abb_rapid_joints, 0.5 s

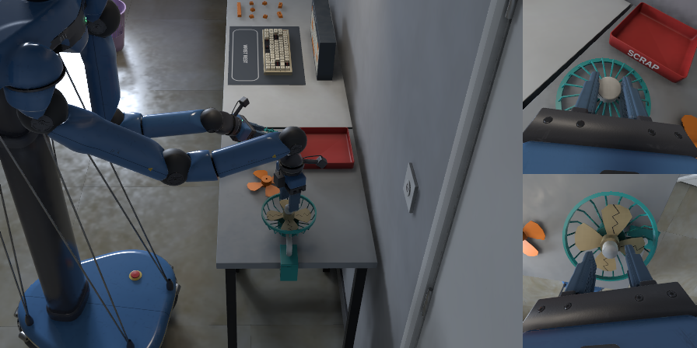R joints -19 46 58 0 -104 168, 647 -15 891, 0 0 -100, 52 -85 0, 45. L joints 10 -10 106 -31 -47 -144, 522 376 813, 67 49 -55, 58 -81 -2, 33. Torso joints 640. Camera 730 -1404 2251, -9 74 -67, 99 13 1
T_ROB_R: MoveAbsJ [-19.5,45.5,58.1,0.0,-103.6,167.9], vmax, fine, tool0;
T_ROB_R: g_MoveTo 45.4;
T_ROB_L: MoveAbsJ [9.9,-9.6,105.6,-30.5,-46.5,-143.9], vmax, fine, tool0;
T_ROB_L: g_MoveTo 33.0;
Set_torso [640.1];

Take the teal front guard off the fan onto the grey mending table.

T_ROB_R: MoveAbsJ [-19.5,45.6,57.9,0.0,-103.5,167.9], vmax, fine, tool0;
T_ROB_L: MoveAbsJ [10.1,-9.6,103.7,-30.9,-44.7,-143.1], vmax, fine, tool0;
T_ROB_L: g_MoveTo 62.0;
